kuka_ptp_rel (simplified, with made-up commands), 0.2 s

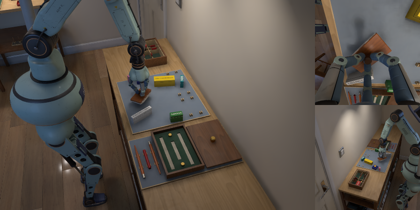R joints 16 33 125 3 18 8, 375 -114 74, 0 0 -100, 89 -47 0, 14, tips 0 -15 146, 13 8 146, -13 8 146. Torso joints 319. Base. Camera 182 -1165 952, 19 72 -67, 96 -28 -3

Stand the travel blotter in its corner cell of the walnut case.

PTP_REL {A1 -1.09, A2 -2.97, A3 -0.03, A4 -0.61, A5 2.81, A6 0.70}
GRIP(0.0)
